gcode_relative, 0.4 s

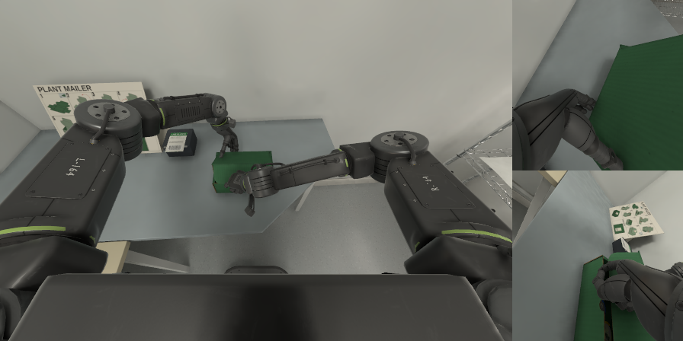R 407 55 91, 19 -11 -98, 45 89 -1, 0, tips 27 65 79, 22 95 101, 4 33 54, -9 31 48, -19 32 46. L 569 110 101, -58 12 -80, -69 44 57, 81, tips 13 13 102, 17 -91 104, 3 -90 105, -11 -90 102, -23 -87 86. Base. Head 0 56. Camera 126 0 637, 56 0 -83, 0 -100 0

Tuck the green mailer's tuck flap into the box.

T1 G91 G1 X14.9 Y-0.6 Z3.3 A-3.4 B0.3 C13.8 S0.0
T1 M100 (index) 1.6 -2.5 0.6
T1 M100 (ring) 0.1 0.2 0.9
T2 G91 G1 X0.1 Y0.0 Z-0.6 A-0.4 B-0.5 C0.4 S72.8
T2 M100 (thumb) -0.8 -3.5 1.0
T2 M100 (index) 0.0 1.7 -0.2
